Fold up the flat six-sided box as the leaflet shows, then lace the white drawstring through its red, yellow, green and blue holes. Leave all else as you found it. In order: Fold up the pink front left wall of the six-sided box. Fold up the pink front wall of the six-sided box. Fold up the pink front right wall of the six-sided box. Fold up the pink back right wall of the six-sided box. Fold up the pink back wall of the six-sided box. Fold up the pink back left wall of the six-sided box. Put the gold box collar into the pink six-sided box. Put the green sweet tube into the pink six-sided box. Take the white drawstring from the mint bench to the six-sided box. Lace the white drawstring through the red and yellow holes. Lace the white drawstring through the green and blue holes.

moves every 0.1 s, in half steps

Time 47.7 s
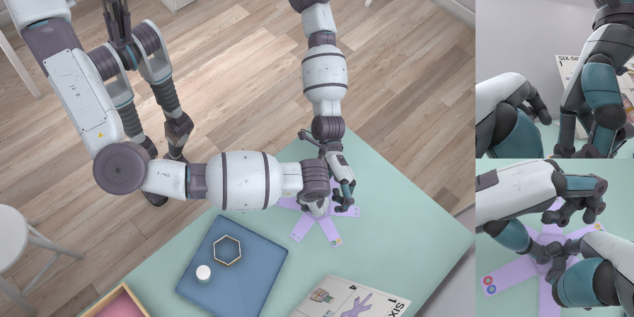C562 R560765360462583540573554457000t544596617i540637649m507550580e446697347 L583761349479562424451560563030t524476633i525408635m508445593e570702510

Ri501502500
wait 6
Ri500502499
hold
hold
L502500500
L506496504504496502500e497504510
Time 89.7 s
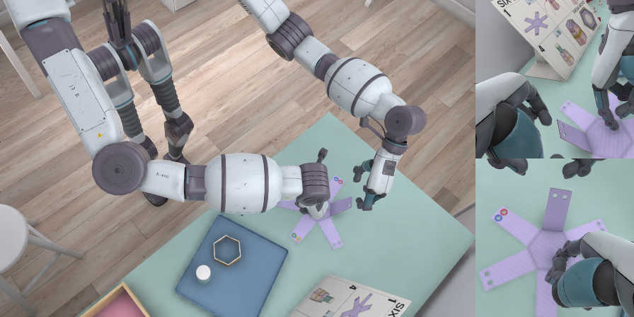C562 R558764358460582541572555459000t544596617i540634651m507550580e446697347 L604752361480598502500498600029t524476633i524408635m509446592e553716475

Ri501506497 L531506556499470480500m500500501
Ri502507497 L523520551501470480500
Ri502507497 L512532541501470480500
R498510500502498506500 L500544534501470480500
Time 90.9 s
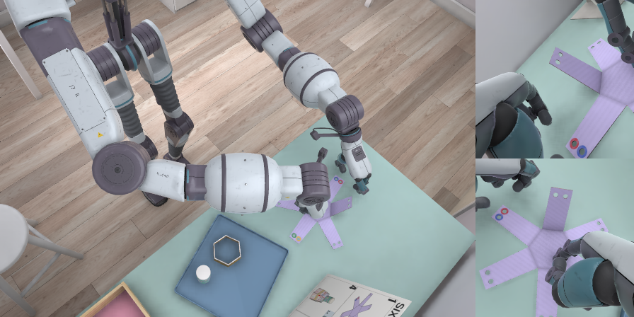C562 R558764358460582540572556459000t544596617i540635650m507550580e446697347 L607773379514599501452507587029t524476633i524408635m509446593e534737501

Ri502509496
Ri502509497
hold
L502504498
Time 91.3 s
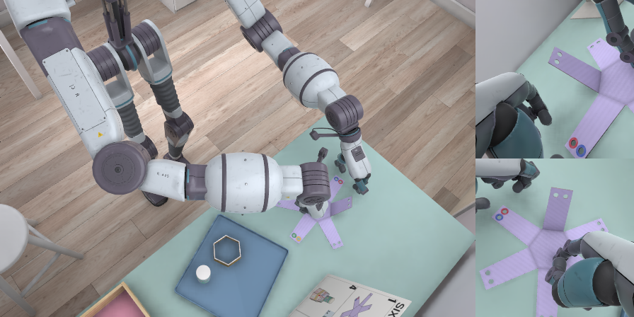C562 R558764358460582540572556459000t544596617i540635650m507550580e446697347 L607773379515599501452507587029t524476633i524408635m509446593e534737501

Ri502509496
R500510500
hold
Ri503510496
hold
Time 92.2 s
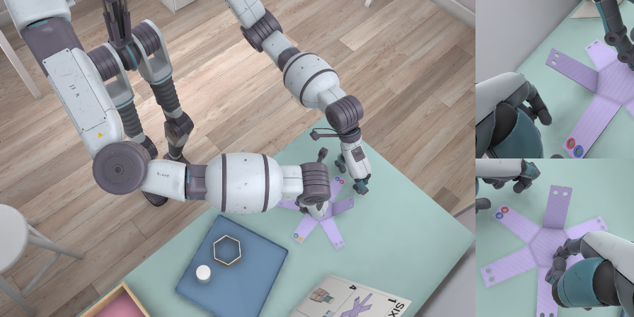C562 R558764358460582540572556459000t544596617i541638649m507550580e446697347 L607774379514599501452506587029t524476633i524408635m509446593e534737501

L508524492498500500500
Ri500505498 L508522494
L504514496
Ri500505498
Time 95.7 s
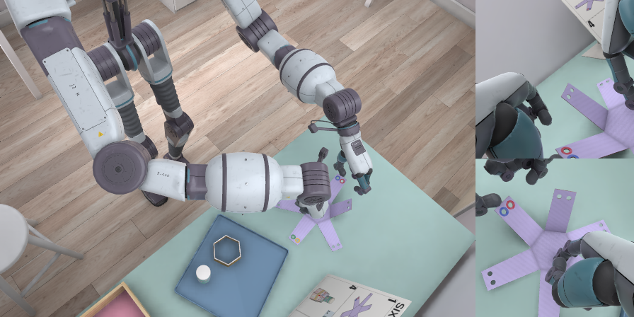C562 R558764358460582540572556459000t544596617i539635650m507550580e446696347 L602762370511596474452528583029t524476632i524408635m509446593e531739503

L472464468462496508500
Ri503503499 L470472462469496510500
Ri503502499 L472478462475498512500t500500501
L470482460477500513500t497500501
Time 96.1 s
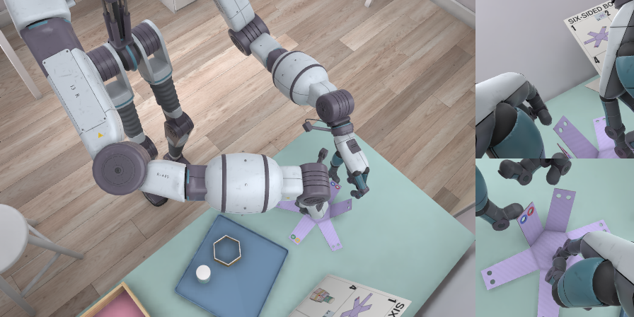C562 R558764358460582540572556459000t544596617i541635649m507550580e446697347 L596756362505590457449540576029t528476633i524408635m509446593e524742502

Ri502503499 L470492462479500513500
Ri501502500 L472500462481498513500
L474508464483498513500t499500500
Ri501503499 L476516467485500511500
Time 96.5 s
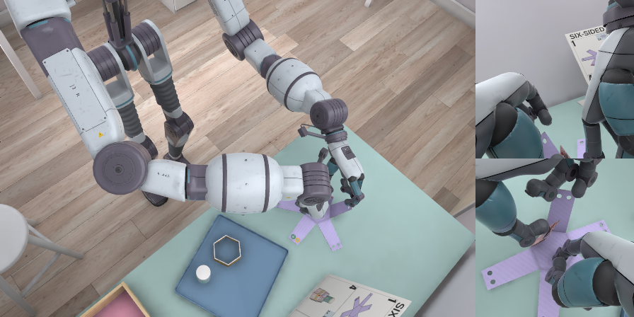C562 R559764358460582540572556459000t544596617i541635650m507550580e446697347 L589755353496582443444545569029t525476634i524408635m509446593e519745498

L478522473488500509500
Ri500503499 L483526477
L485530481498500502500
L489530485
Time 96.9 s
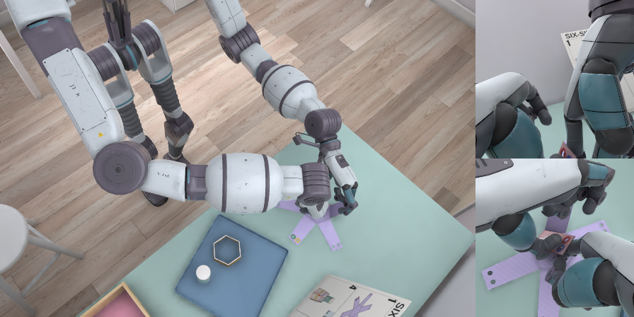C562 R558764358460582541572556459000t544596617i541636650m507550580e446697347 L585759349494580440443546568028t524475632i524408635m509446593e516746496

L493528490
Ri499503499 Lt500502501
R500512504 L496520492t501503503
Lt501505504
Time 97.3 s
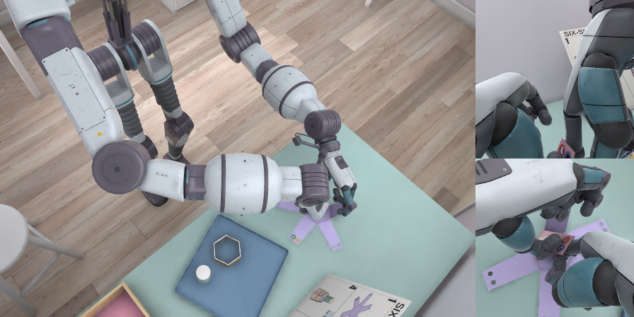C562 R558764358461582542572556459000t544596617i541636650m507550580e446697347 L585760349493580440443546568026t524473631i524408635m509446593e516745495

hold
R502510502i498503499 Lt501506504
Lt501507505
Ri498504498 Lt501508505
Lt501509505
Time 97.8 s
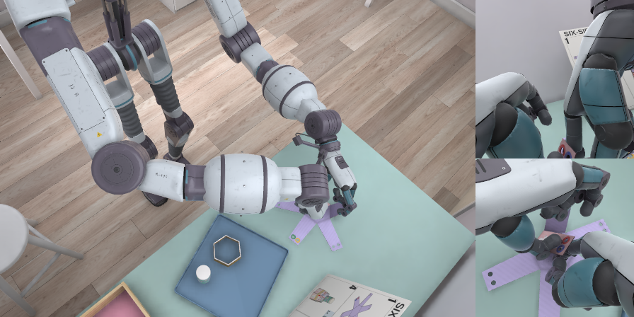C562 R558764358461582542572556459000t544596617i541636650m507550580e446697347 L585760349493580441443545568026t524473632i524408635m509446593e517745495

R500508502i498504498 Lt501509505
Lt501510505
Ri497503499
Lt501510505
R502510502 Lt502510504
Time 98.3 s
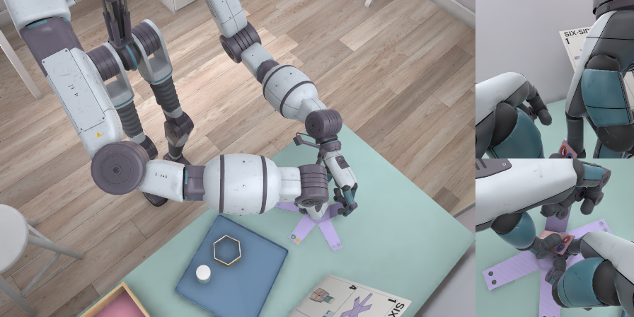C562 R558764358461582542572556459000t544596617i541636649m507550580e445697347 L585760349492580441443545568028t523475633i524408635m509446593e517745495

Lt502510504
Ri497503499 Lt502510504
L498514496500496500500t502510503
L508496508506494506500
L519478523515490511500t502510503
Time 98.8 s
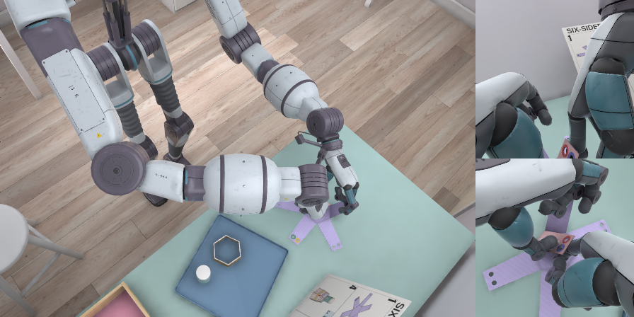C562 R559764358461582542573555459000t544596617i539636649m507550580e445697347 L586759350491582444440540569035t525482636i524408635m509446593e517746495

Ri498503499 L532460536519486515500
L533460546523484517500t499498501i499498502e509492485
R498510500 L525480549525486517500t498494500e509492489
L517502547525486517500t498494501i499497504
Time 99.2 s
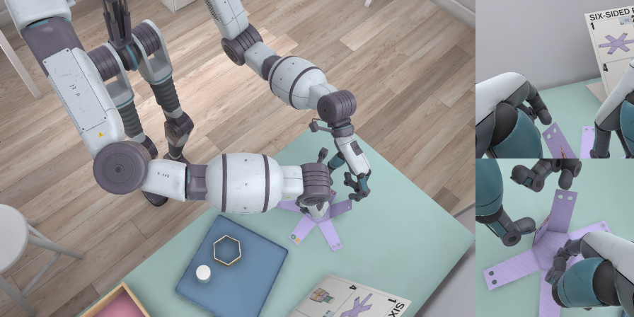C562 R559764358460582541573556460000t544596617i539636649m507550580e446697347 L591753360486589456429522567035t524481637i524406637m509446593e518744492

L513512547527486518500
R496512500i500503499 L511512545525488519500t499500502i499498503
L510510537521490515500t500501502
L508508526517494509500
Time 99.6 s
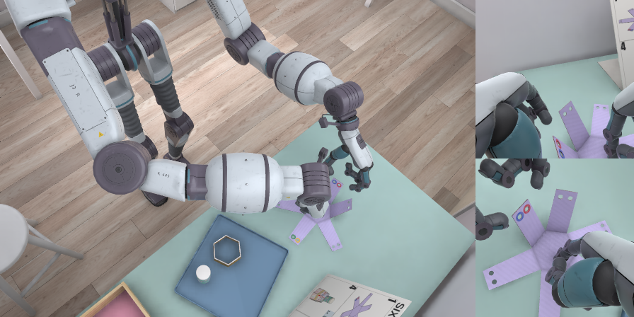C562 R559764358460582540573556460000t544596617i539636650m507550580e446697347 L593755370478592468422503562036t523480639i523403641m509446593e521743492

R496514500 L505506512
Ri500503499 L502504504504500502500
hold
Ri501503499
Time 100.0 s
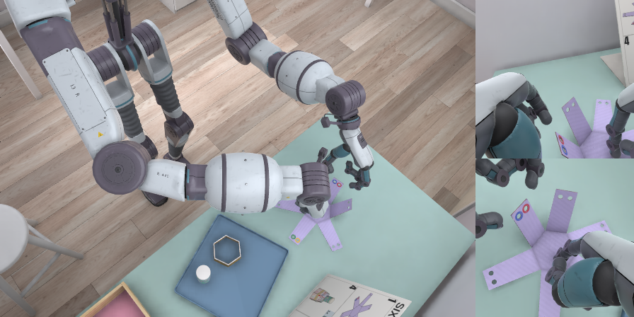C562 R559764358460582540573555460000t544596617i539636650m507550580e446697347 L593755371477593470422501562036t523481640i523403641m509446593e522742491

L500508496
L496522492
L491534488500502502500
L491536487
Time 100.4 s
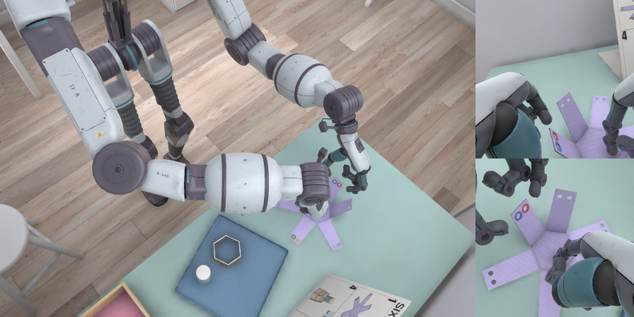C562 R559764358460582540573555459000t544596617i540636650m507550580e446697347 L592760369476593471422500563036t523481640i523403641m509446593e521743491

Ri501504499 L493528488
R498512500 L496516494
hold
R498512502i501505498
Ri501506498 Lt501496494i501504496
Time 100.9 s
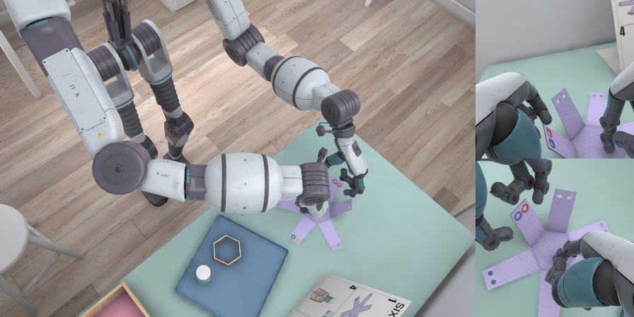C562 R559764358460582540573555459000t544596617i540635650m507550580e446697347 L591762368476593471422500563036t523481640i523403641m509446593e520743491

Ri501506497 L502504498t501492493i502507494
Ri500505498 Lt501490495i502509495
Ri500504498 Lt500492499i501505499
Ri501506497 L502502500t500500499i500501499m500500498
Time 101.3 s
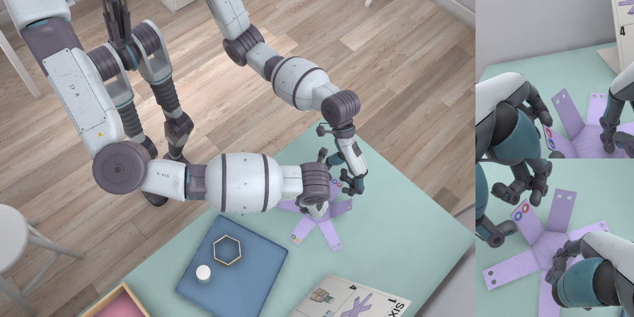C562 R559764358460582540573555459000t544596617i540636650m507550580e446697347 L591762368476593471422500563022t524471634i525412636m509446593e519743491

R498512500 Lt500502499m500500496
Lt500500499i500502499
Lt500498500m500500496
Lt500500501i500500501m500500504
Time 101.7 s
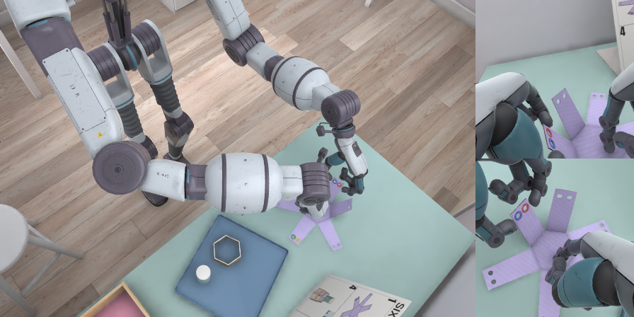C562 R559764358460582540573555459000t544596617i540636650m507550580e446697347 L591762368476593471422500563021t524471633i525413635m509446589e519743491

Lt500498500i500502500
Lt500499500i500501500m500500504
Lt500498499i500502499m500500498
Li500501499m500500496
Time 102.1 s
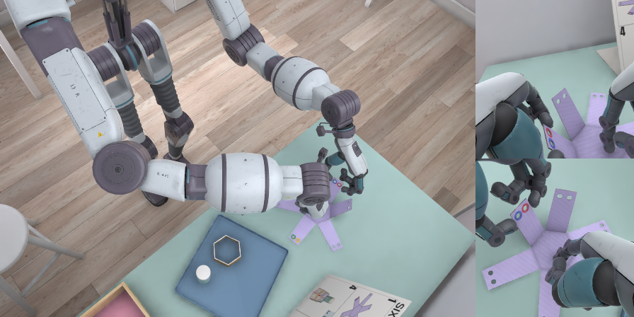C562 R558764358460582540573555459000t544596617i540636650m507550580e446697347 L591762368476593471422500563020t524470633i525414635m509446592e520743491

Li500502500
Lt500499500m500500496
Lt500498500
Li500502500m500500497
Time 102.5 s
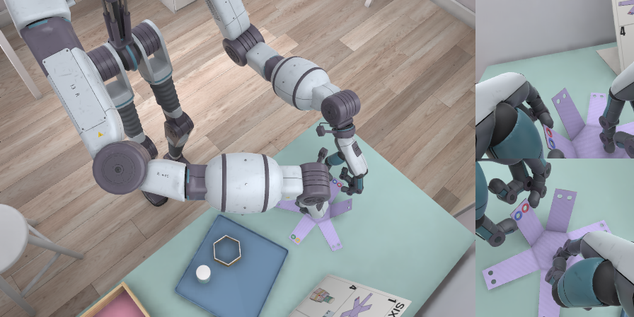C562 R559764358460582540573555459000t544596617i540636649m507550580e446697347 L591762368476593471422500563019t524470633i525415635m509446587e520743491

hold
Lt500498499
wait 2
R498500500
R498492500500502506500 L502502498500502500500
R500490500i500504499 L506500494500512500500
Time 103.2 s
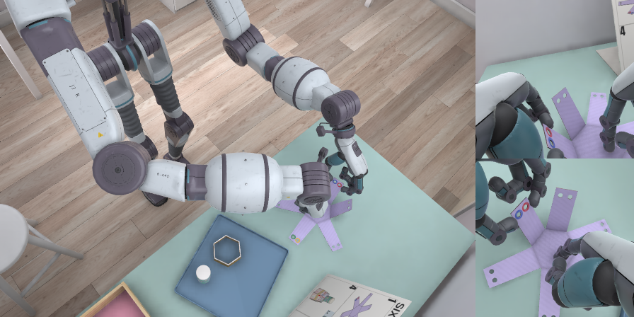C562 R558764358459582541572556459000t544596617i541641648m507550580e446696347 L591762368476593471422500563018t525469633i525416635m509446586e520744491

R502494500i499498501 L511500489500524500500
Ri499495502 L515502487500532500500
L515504487500536502500
Ri500497501 L515502485500538502500
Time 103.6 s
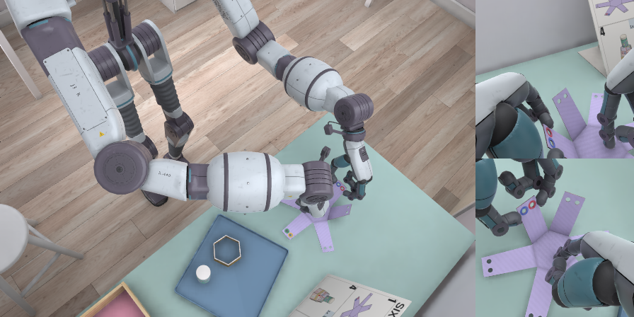C562 R558763358458581541571557459000t544596617i540637649m507550580e447696347 L593762365471593477438500578018t525469633i525415635m509446586e529738489

L513502481500538500500
L511502479500538500500
L509502481500538502500
L507500480500538502500
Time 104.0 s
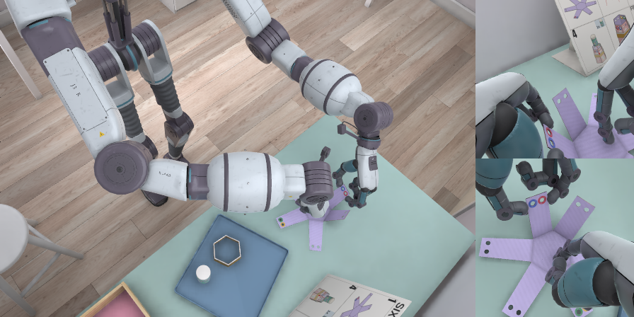C562 R558763358458581541571557459000t544596617i540636650m507550580e447696347 L595762361466593486462500593018t525469633i525415635m509446586e539730483

L507502478500538500500
L505502478500538496500
L503500478500536494500
L499500478502536492500
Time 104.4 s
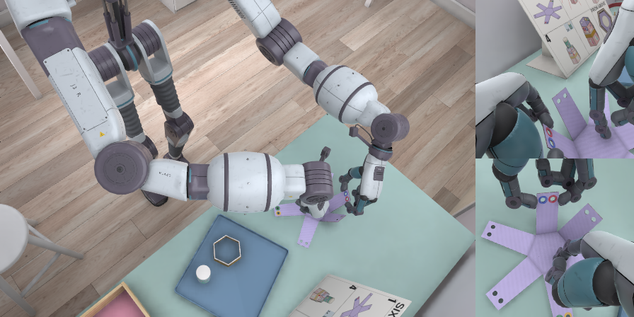C562 R558763358458581541571557459000t544596617i540636650m507550580e447696347 L596762357466594496490500599018t525469633i525415635m509446586e546722473

L497500478502536492500
R500506500 L497500482500530492500
R500512498 L499500486500524494500t500499500
R500516500 Li500501500
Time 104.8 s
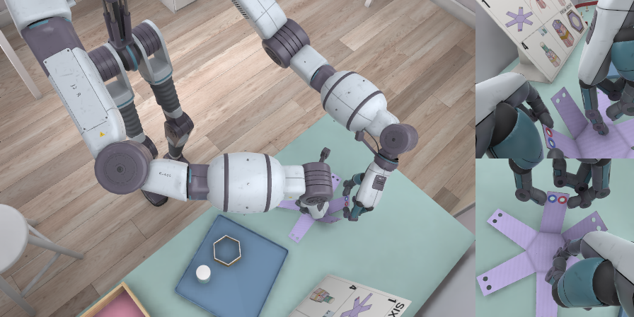C562 R558764358458581541571557459000t544596617i540636650m507550580e447696347 L596762353471596504513500599018t524469633i525416635m509446586e550714465

R502512500 L500500498500504500500t500501500i500499500
R500512502
Ri500503499 Lt500502500i500499500
Li500499500
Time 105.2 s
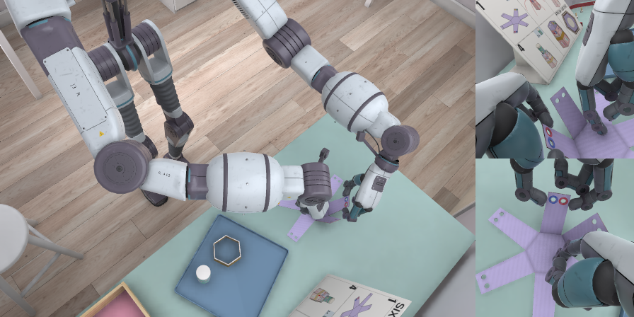C562 R559764358460582540572556458000t544596617i540634650m507550580e447696347 L596762353471596504515500599020t525470633i525414636m509446586e550714464

Ri501504499 L504496498i500499500
L510468497t500504500i499495500
Ri501505498 L518442501500498498500t500501500i500498500m500500503
Ri501506498 L527448518502490492500t500504500i500496500m500500505
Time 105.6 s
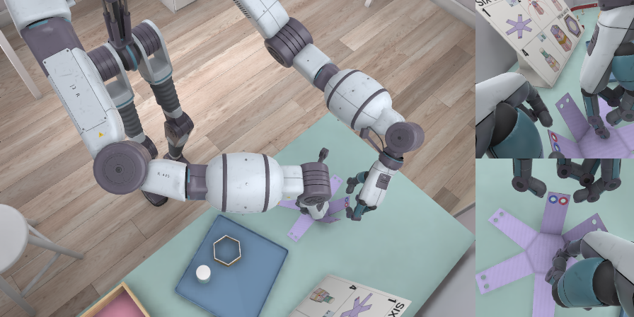C562 R559764358460582540572555458000t544596617i540633651m507550580e446697347 L598756353472596504514500599024t524473633i525410636m509446586e552712464

R498510502i501507497 L531472542501480486500t500502500i500499499m500500505
L536490558501472482500t499504501i499497500m500500504
Ri501508497 L536496560499470482500t500501500i500499500
Ri501508497 L529506556499470480500t500501500i500498500
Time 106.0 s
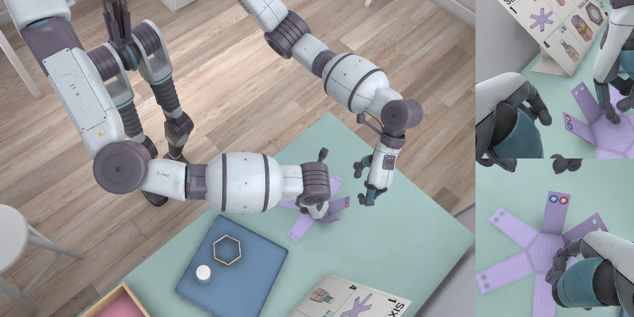C562 R559764358460582540572555458000t544596617i539634650m507550580e446697347 L605752364483599500495499600029t524476634i524408635m509446592e552718479

L523516553501470480500
Ri502508497 L513530543501470480500m500500501
L504540534501470480500
Ri502509496 L494552528501470480500e451548545
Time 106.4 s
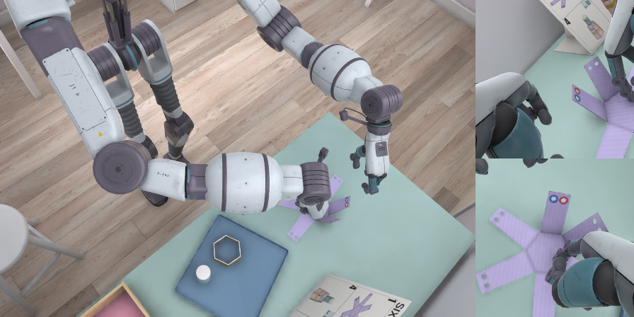C562 R559764358460582540572555458000t544596617i540634651m507550580e446697347 L609757374498600498473501596029t524476633i525407635m509446593e546727493

L487558525501470480500
L485560519503472480500
Ri502510496 L489554515503476482500
L492548508501486488500
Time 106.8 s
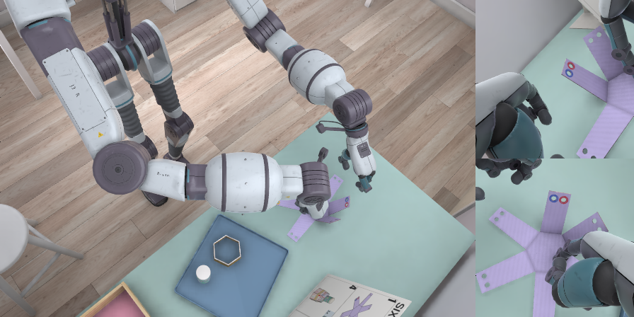C562 R558764358460582540572555458000t544596617i540635650m507550580e446697347 L607768379512599500454506589029t524476633i525407635m509446593e535736500

L496544504500494494500
L500528500
L500514498
Ri502509496
